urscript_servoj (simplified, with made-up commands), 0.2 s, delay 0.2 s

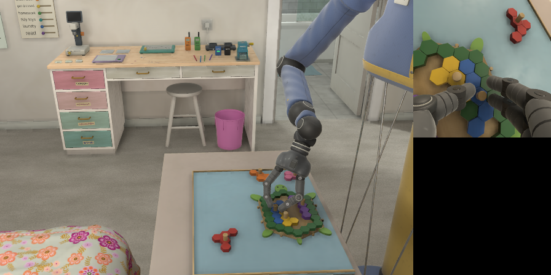R joints 10 43 -63 124 -7 -67 122, 502 -72 57, 50 19 -85, 68 -70 24, 17, tips 0 -21 177, 15 16 178, -15 20 179. Torso joints 869. Camera 1095 912 833, -31 -85 -43, -94 35 -1
servoj([0.1734, 0.7516, -1.0915, 2.1725, -0.1241, -1.1714, 2.1325])
rq_move(227)
set_thumb([0.000, -0.021, 0.177])
set_index([0.015, 0.016, 0.178])
set_middle([-0.015, 0.020, 0.179])
set_torso([0.869])

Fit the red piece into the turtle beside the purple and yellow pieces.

servoj([0.1748, 0.7518, -1.0941, 2.1752, -0.1147, -1.1749, 2.1258])
rq_move(218)
set_thumb([0.000, -0.023, 0.176])
set_index([0.015, 0.021, 0.178])
set_middle([-0.015, 0.022, 0.178])
